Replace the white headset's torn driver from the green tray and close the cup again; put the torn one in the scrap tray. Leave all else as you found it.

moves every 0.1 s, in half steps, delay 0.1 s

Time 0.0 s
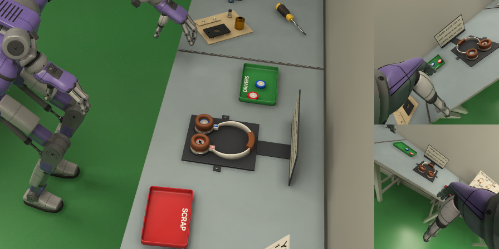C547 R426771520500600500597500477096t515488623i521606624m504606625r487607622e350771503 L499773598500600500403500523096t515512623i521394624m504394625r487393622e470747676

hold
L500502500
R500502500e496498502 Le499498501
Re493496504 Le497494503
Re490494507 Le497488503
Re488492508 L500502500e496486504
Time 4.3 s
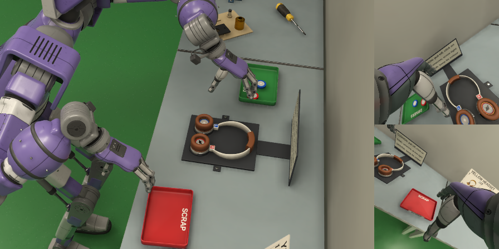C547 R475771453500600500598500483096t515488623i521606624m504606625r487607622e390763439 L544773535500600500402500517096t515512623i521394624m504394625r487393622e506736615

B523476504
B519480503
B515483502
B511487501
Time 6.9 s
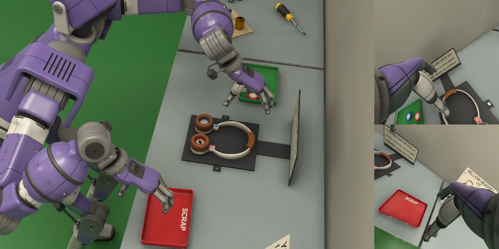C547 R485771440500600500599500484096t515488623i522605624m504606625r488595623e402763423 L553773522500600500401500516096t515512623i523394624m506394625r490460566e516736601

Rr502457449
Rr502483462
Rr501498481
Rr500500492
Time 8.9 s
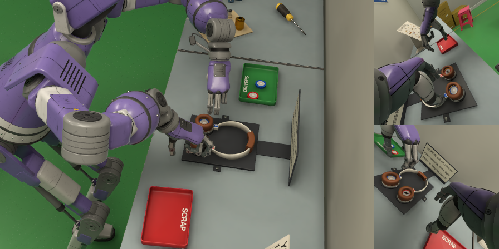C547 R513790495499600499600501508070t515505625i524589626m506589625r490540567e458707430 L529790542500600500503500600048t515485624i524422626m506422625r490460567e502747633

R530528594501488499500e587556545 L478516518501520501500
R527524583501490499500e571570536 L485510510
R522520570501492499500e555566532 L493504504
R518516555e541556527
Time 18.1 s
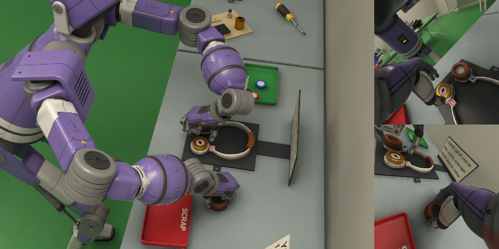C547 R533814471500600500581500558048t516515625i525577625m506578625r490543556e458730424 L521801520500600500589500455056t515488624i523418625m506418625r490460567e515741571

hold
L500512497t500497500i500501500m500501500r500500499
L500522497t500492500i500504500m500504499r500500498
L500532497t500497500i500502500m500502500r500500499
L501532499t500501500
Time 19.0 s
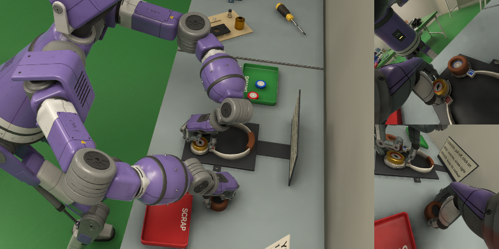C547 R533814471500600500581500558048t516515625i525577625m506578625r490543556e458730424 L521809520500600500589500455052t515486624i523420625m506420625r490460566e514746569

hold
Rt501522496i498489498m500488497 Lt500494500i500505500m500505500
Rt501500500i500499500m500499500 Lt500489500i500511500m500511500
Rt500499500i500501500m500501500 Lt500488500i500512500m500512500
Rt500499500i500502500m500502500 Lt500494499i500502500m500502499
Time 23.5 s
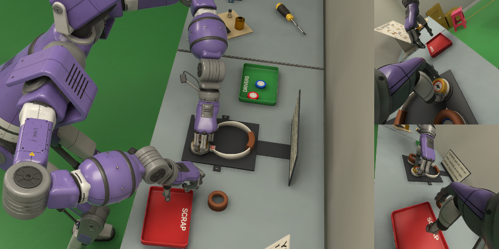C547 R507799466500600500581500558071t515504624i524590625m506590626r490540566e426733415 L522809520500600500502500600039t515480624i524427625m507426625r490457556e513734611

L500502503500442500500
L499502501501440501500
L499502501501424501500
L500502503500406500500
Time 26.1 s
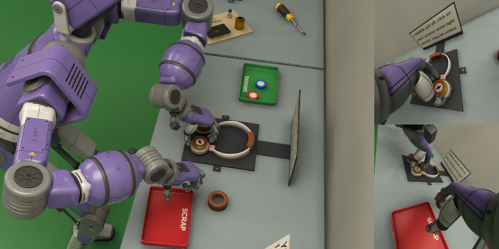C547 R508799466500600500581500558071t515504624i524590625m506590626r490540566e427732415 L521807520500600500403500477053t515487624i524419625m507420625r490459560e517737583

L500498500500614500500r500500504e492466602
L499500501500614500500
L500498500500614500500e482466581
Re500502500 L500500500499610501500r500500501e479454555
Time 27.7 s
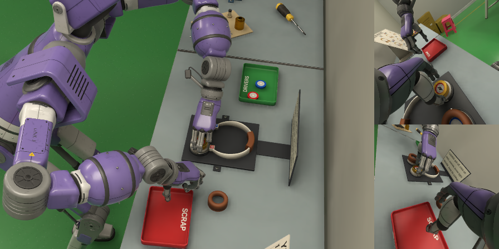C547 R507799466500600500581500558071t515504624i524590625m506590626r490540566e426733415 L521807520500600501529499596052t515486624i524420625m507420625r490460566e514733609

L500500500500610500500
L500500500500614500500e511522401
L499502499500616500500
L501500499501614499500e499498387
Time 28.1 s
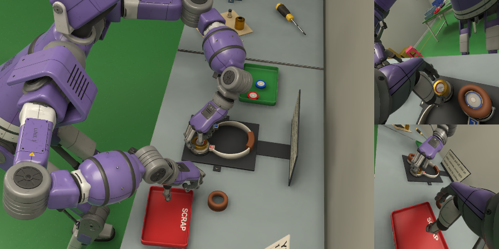C547 R508799467500600500581500558071t515504624i524590625m506590626r490540566e426733415 L521806520499600499586501551052t515486624i524420625m507420625r490460566e516743595

L500502500503608497500e495490394
L501502501503596497500e490482414
L501508501503578497500
L503512500503550497500
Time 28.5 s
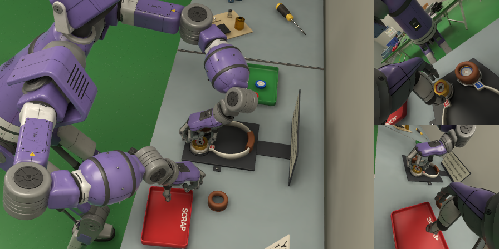C547 R508799466500600500581500558071t515504624i524590625m506590626r490540566e426733415 L521807520499600499596501471052t515486624i524420625m507420625r490460566e515742571

L500514500501526499500
L501508501501512499500
hold
hold
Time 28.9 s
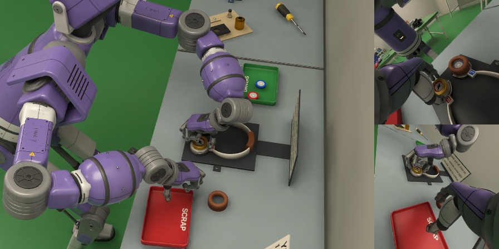C547 R508799466500600500581500558071t515504624i524590625m506590626r490540566e426733415 L521809520499600500589501455052t515486624i524420625m507420625r490460566e514743569

L500502500t500499500i500501500m500501500
Lt500493500i500507500m500507500
L500502500499498499500i500508500m500508500
L500500500499494499500t501488499i500505500m500505499r500500499
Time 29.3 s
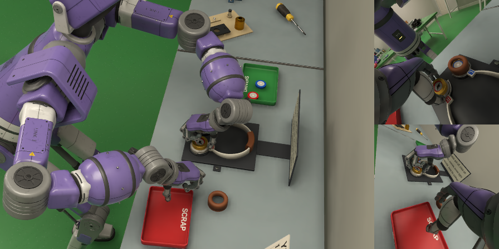C547 R508799466500600500581500558071t515504624i524590625m506590626r490540566e426733415 L521809520500600500589500454048t515485624i524422625m507422625r490460566e514743569

L500500500500474500500t502474493i499512497m499511496r500500497
L500502500500448500500t504458485i498520495m499518493e508502532
L500502500500422500500t505457483i497522494m499520493r500500497
L499502501500404500500t505456482i497524493m499522492r500500497e511500582
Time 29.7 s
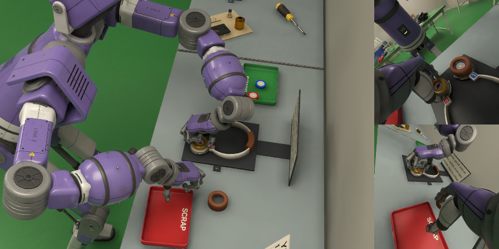C547 R508799466500600500581500558071t515504624i524590625m506590626r490540566e426733415 L521809520500600500596500471039t515480624i524425625m506426625r490460564e515743572

L499502501499394501500
L500502500499394501500t505458483i497523494m500521493r500500497e502496603
L500502500499394501500t505461485i497521495m501519494
L500502500500396500500t504464487i498519495m501517494r500499497e491482595
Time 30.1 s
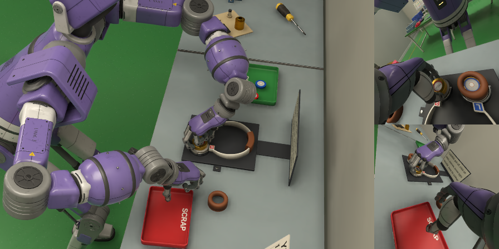C547 R508799467500600500581500558071t515504624i524590625m506590626r490540566e426733415 L521809520500600501591500541039t515479624i524426625m505427625r490460560e516743590

L500502500500396500500t503467489i498518496m500516495
L500502500499400499500t503469490i498517496m500515495r500499498e487452567
L497502500497416500500t503471491i497516496m500514496r500499498
L499502499499438501500t503472492i498516497m500513496e495432509
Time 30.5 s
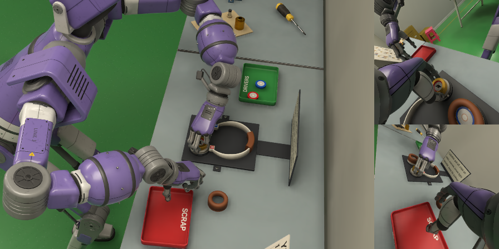C547 R508799467500600500581500558071t515504624i524590625m506590626r490540566e426733415 L521809520500600501541499591039t515480624i524426625m506426625r490459557e514737607

L499504499500448500500i498515497r500499499
L500504500500452500500t503470491i498516497r500499499
L500502500500456500500m500514496e494424459
L499504501501462501500t504469491e496456472
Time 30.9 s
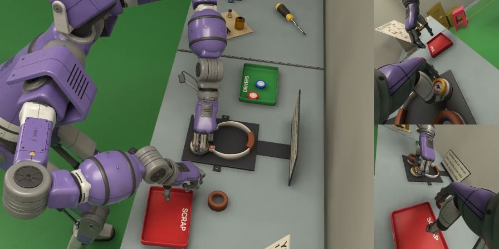C547 R508799467500600500581500558071t515504624i524590625m506590626r490540566e427733415 L521809520500600500502500600039t514480624i524426625m506426625r490457556e513722606

L497504500501466501500t504468490i497517496m500515495
L499504499500466500500e504554534
Re499500499 L500504500500464500500t506468490e503572541
L500502500500464500500
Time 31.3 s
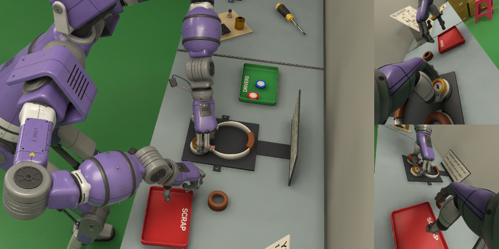C547 R508799466500600500581500558071t515504624i524590625m506590626r490540566e426733415 L521809520500600500476500597039t513480624i524426625m506426625r490457555e513720606

L500504500503452500500
L500504500503426500500
L500504500500402500500
L500502500499392499500e514556447
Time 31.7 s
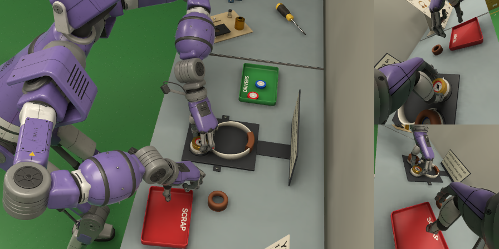C547 R508799467500600500581500558071t515504624i524590625m506590626r490540566e426733415 L521809520499600500437499577039t514480624i524426625m506426625r490457555e514736609

L500502500501392499500t505467489
L501504499503392500500e514532406
L501504499503392500500e508526398
L503502500501390499500e501528402
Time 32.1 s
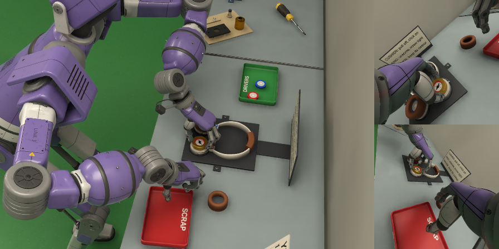C547 R508799467500600500581500558071t515504624i524590625m506590626r490540566e426733415 L521809520499600499403500523039t515480624i524426625m506426625r490457555e516741597

L500502500503400500500
L499504501503418500500e495518435
L499504501503444500500e497498453
L499502501503470500500t504466489i498518495
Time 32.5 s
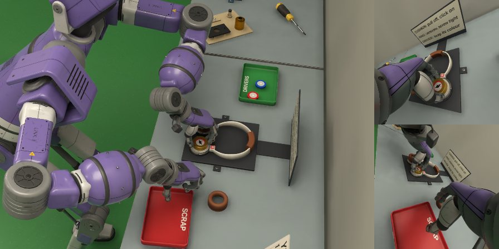C547 R508799466500600500581500558071t515504624i524590625m506590626r490540566e426733415 L521809520501600499412500453039t515480624i524426625m506426625r490457555e516745578

hold
hold
Lt503472493i498515497m499512497
L501502501501500501500t501489498i499506499m500505499
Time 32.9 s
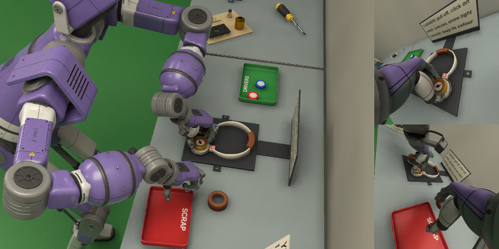C547 R508799467500600500581500558071t515504624i524590625m506590626r490540566e426733415 L521809520501600499416500446039t516480624i524426625m506426625r490457555e515745577

Lt500501500i500499500m500499500
L500500500501502501500t500501500
L500498500t500501500i500498500m500498500e501488499
L500494500501506501500t500501500i500498500m500498500e503472500
L500490500500526500500t500505500i500495500m500495500r500500501e505460513
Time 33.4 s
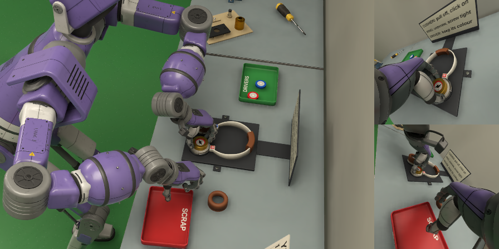C547 R508799466500600500581500558071t515504624i524590625m506590626r490540566e426733415 L521809520500600500415500447045t515483624i524423625m506424625r490457555e516743577

L501488499500550500500t500506500r500501505e505460530
L501490501500580500500t500503500i500498500m500498500e507470563
L500492500500602500500r500501505e503472582
L500496500500614500500t500499500r500501505e498470596
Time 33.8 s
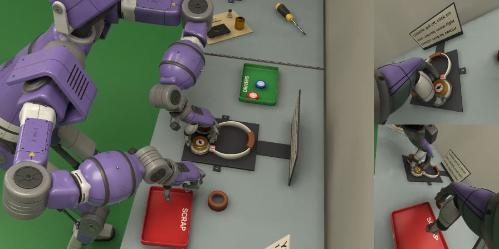C547 R508799466500600500581500558071t515504624i524590625m506590626r490540566e426733415 L521807519500600500403500476053t515488624i524419625m506420625r490458559e517737583

L500498500500614500500r500501505
L500500503500614500500r500501504e485472595
L501500501499612501500
L500498500499606501500e484454553
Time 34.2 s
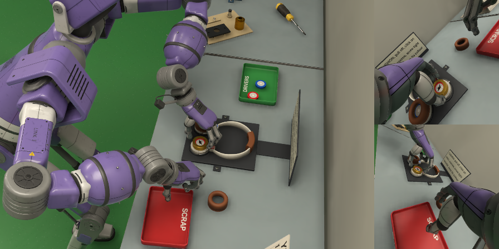C547 R508799467500600500581500558071t515504624i524590625m506590626r490540566e426733415 L521807520500600501415500553052t515487624i524420625m506420625r490459565e515731602

L500500500499600501500
L501498499499580501500
L501498499499554501500e493430463
L503498500499538501500e493438458
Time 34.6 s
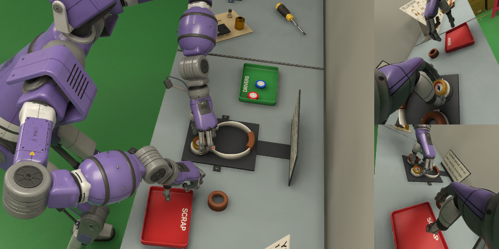C547 R508799467500600500581500558071t515504624i524590625m506590626r490540566e427733415 L521807520500600501469499595052t515487624i524420625m506420625r490460566e513720607

L503500500499532499500
L504498498499532499500
L501500499500534500500
L500502500500534500500e510582542
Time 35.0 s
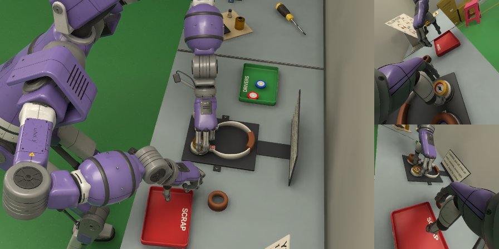C547 R508799466500600500581500558071t515504624i524590625m506590626r490540566e426733415 L521806519501600500494500600052t515487624i524420625m506420625r490460566e512714603

L500502500500550500500e507606537
L501500501500572500500
L500500503500590500500
L500498500500604500500
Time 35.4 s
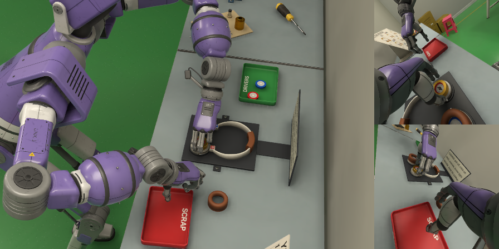C547 R507799467500600500581500558071t515504624i524590625m506590626r490540566e426733415 L521807520500600501528499596052t515487624i524420625m506420625r490460566e514734609

L499502499500610500500
L500502500500614500500e512522396
L500502500501614499500
L500500500501616499500
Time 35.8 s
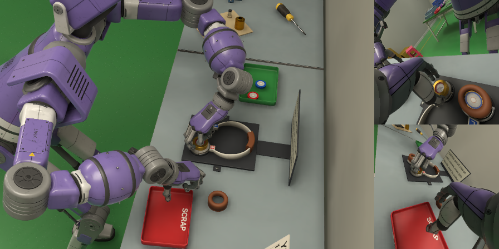C547 R508799467500600500581500558071t515504624i524590625m506590626r490540566e426733415 L521806520499600499590501543052t515487624i524420625m506420625r490460566e516743589

L499502499501612499500e493492393
L500504500501596499500
L501506501503576497500e489484435
L501512501503550497500
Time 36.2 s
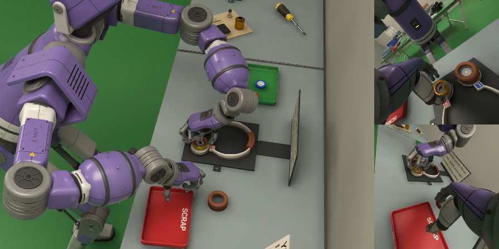C547 R508799466500600500581500558071t515504624i524590625m506590626r490540566e426733415 L521807519499600499596501472052t515487624i524420625m506420625r490460566e515743571

L503512500500530497500
L501510501501512499500
hold
hold
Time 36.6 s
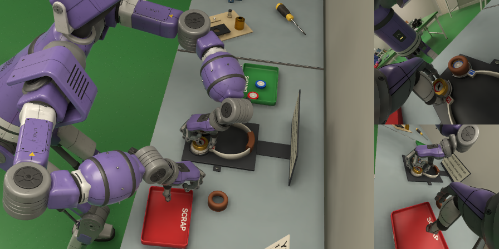C547 R508799466500600500581500558071t515504624i524590625m506590626r490540566e426733415 L521809520499600500589500454052t515487624i524420625m506420625r490460566e514743568

Lt500499500i499501500m500501500
L503498500t500493500i499507500m500506500
Li500508500m500507500
L500500500500494500500t500488498i500505499m500505499r500500499
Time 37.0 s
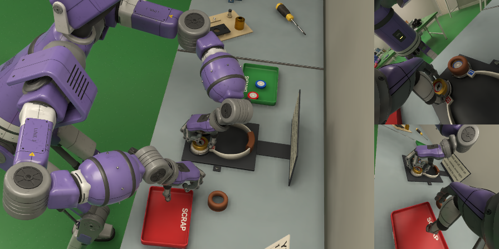C547 R508799466500600500581500558071t515504624i524590625m506590626r490540566e426733415 L521809520500600500589500455045t515483624i523424625m506424625r490460566e514743568

L500502500500474500500t502473494i499511498m500512497r500500497
L500502500499448499500t504458485i498519495m499519493
L500502500499422499500t505457483i498521495m499521492r500500497e512502560
L500502500500404500500t505456482i497524494m499524492r500500497
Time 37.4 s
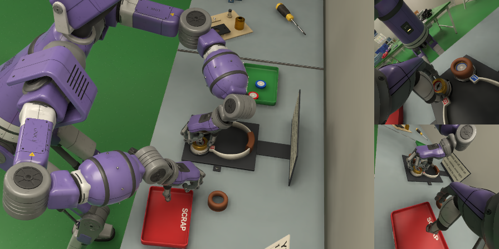C547 R508799466500600500581500558071t515504624i524590625m506590626r490540566e426733415 L522809520501600500598499478039t515479624i524426625m506425625r490460563e515743572

L500502500499396501500m500524492e509498593
L500502500499394501500m500523492r500500497
L500502500500396500500t503460484i498521494m499521492
L501504499500394500500t503464487i498519495m499519493r500499497e491482595
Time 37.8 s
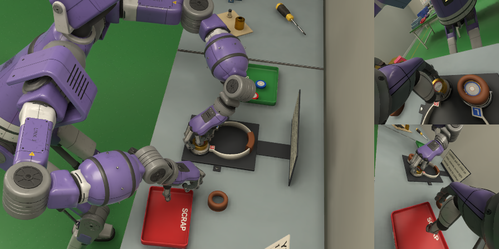C547 R508799467500600500581500558071t515504624i524590625m506590626r490540566e426733415 L521809520500600501583499556039t516479624i524426625m506426625r490460559e516743595

L501504499499394499500t502468489i498517496m499517494
L501504499499398499500t502469491i498515497m500515496r500499498e488452566
L500502500497416500500t501471491i498514497r500499499
L501502499499438499500m500514496r500499499e495436509
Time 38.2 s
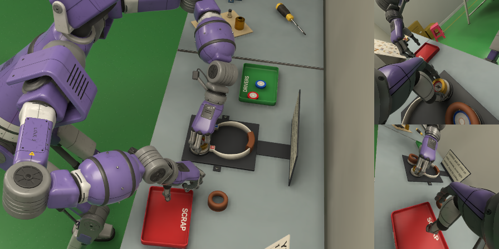C547 R507799467500600500581500558071t515504624i524590625m506590626r490540566e426733415 L521809520500600501533499594040t516480624i524426625m506426625r490458557e514737607

L501504499500448500500t501472492r500499499e498422485
L501504499500450500500t502469491m500515495
L503504500500454500500t502468490i498515497e494422459
L500504500501462499500e496464480
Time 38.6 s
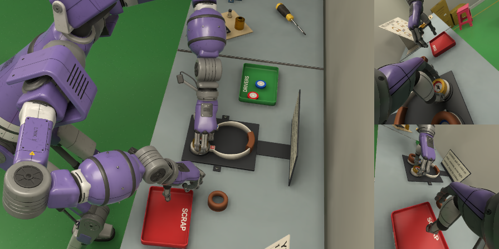C547 R507799466500600500581500558071t515504624i524590625m506590626r490540566e427733415 L521809520500600500492500600040t515481624i524427625m507426625r490457556e513717604

L500504500500464500500t503466489m499516495
L503504500500464500500e504560537
L503504500500464500500
L503504500501460499500e501564528
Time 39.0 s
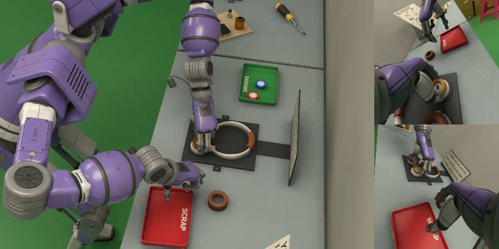C547 R508799467500600500581500558071t515504624i524590625m506590626r490540566e426733415 L521809520499600499468500595039t514480624i523427625m506426625r490457556e513724609

L503504500503438500500
L504504501501412499500t505467490m500516495e508562486
L504504501501396499500
L503504500501392499500e516544433
